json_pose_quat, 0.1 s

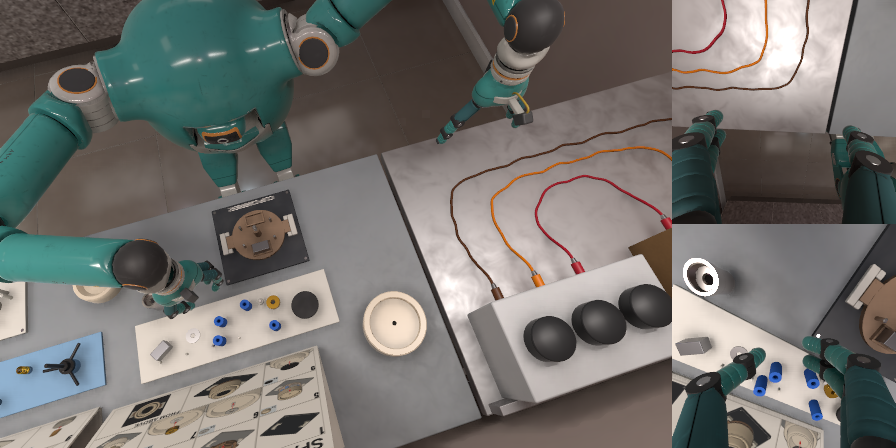R 504 -131 69, 0 1 -100, -53 85 1, 40, tips 0 -29 145, 12 28 146, -12 28 146. L 387 483 207, 0 0 -100, 0 -100 0, 126, tips 0 75 145, 12 -74 147, -12 -74 147. Base. Camera 734 107 840, -35 8 -93, 29 96 -3
{"right": {"position": [0.504, -0.131, 0.069], "rotation": [0.000, 0.277, -0.961, -0.006], "gripper": 0.040, "thumb": [0.000, -0.029, 0.145], "index": [0.012, 0.028, 0.146], "middle": [-0.012, 0.028, 0.146]}, "left": {"position": [0.387, 0.483, 0.207], "rotation": [0.000, 1.000, 0.000, 0.000], "gripper": 0.126, "thumb": [0.000, 0.075, 0.145], "index": [0.012, -0.074, 0.147], "middle": [-0.012, -0.074, 0.147]}, "base": [0.000, 0.000, 0.000]}

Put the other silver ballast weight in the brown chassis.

{"right": {"position": [0.533, -0.178, 0.068], "rotation": [-0.001, 0.340, -0.941, 0.000], "index": [0.012, 0.027, 0.147]}}
